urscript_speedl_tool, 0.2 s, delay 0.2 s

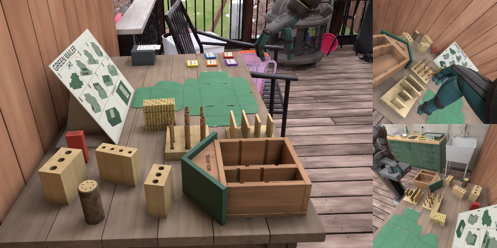R 224 289 871, 1 100 0, -100 1 0, 58, tips 13 -2 105, 18 69 105, 3 69 105. Base. Camera 1400, -2 49 87, 100 3 0

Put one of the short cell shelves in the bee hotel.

speedl(in_tool([0.000, 0.000, 0.000, 0.00, 0.00, 0.00]), a=5)
rq_move(167)
set_thumb([0.000, 0.040, 0.002])
set_index([0.000, -0.003, 0.000])
set_middle([0.000, -0.003, 0.000])
set_base([0.000, 0.000, 0.00])
